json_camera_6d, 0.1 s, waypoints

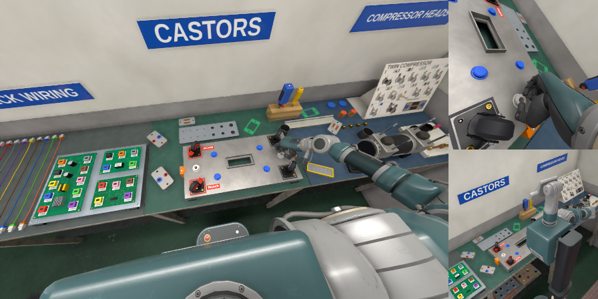R 289 22 753, 0 49 87, -71 -61 34, 8, tips 18 29 106, 18 61 108, 6 43 74, -10 41 65, -21 39 59. Base. Head -10 60. Camera 718, 0 -49 -87
{"arm": {"position": [0.289, 0.022, 0.753], "rotation": [-0.701, 0.618, -0.354, -0.713, -0.611, 0.344], "gripper": 0.008, "thumb": [0.018, 0.029, 0.106], "index": [0.018, 0.061, 0.108], "middle": [0.006, 0.043, 0.074], "ring": [-0.010, 0.041, 0.065], "little": [-0.021, 0.039, 0.059]}, "base": [0.000, 0.000, 0.000], "head": [-0.175, 1.046]}

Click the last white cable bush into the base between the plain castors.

{"arm": {"position": [0.289, 0.023, 0.754], "rotation": [-0.702, 0.618, -0.354, -0.713, -0.611, 0.344], "gripper": 0.000, "thumb": [0.017, 0.036, 0.106], "index": [0.019, 0.053, 0.108], "middle": [0.006, 0.043, 0.074], "ring": [-0.010, 0.041, 0.065], "little": [-0.021, 0.039, 0.059]}, "base": [0.000, 0.000, 0.000], "head": [-0.173, 1.045]}
